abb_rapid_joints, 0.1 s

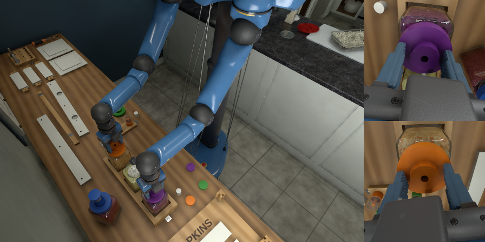R joints -24 51 48 0 -99 -75, 649 40 1047, 0 0 -100, 99 16 0, 54. L joints 10 41 67 0 -108 75, 648 321 1045, 0 0 -100, 100 -8 0, 54. Torso joints 794. Base. Camera 804 640 1913, -43 -45 -78, -74 68 1
T_ROB_R: MoveAbsJ [-24.2,50.7,48.3,-0.2,-99.0,-75.1], vmax, fine, tool0;
T_ROB_R: g_MoveTo 54.3;
T_ROB_L: MoveAbsJ [10.5,40.5,67.3,0.0,-107.9,74.9], vmax, fine, tool0;
T_ROB_L: g_MoveTo 54.1;
Set_torso [794.3];
Set_base [0.0,0.0,0.0];

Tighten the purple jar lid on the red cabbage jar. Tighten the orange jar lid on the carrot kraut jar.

T_ROB_R: MoveAbsJ [-24.2,50.8,48.0,-0.1,-98.8,-74.5], vmax, fine, tool0;
T_ROB_R: g_MoveTo 26.3;
T_ROB_L: MoveAbsJ [10.4,40.4,67.4,0.0,-108.0,75.0], vmax, fine, tool0;
T_ROB_L: g_MoveTo 26.1;
Set_base [0.0,0.1,0.0];
